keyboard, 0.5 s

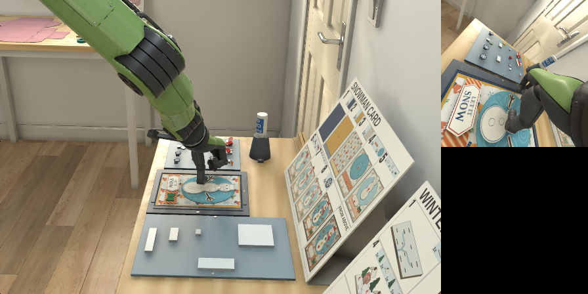R -10 628 1085, 18 98 -5, 41 -3 91, 26, tips 16 18 107, 16 76 108, 7 43 74, -10 40 66. Base. Camera 645, 1 45 89, 100 -2 0

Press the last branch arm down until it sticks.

> a6 r6 s18 e4 j2
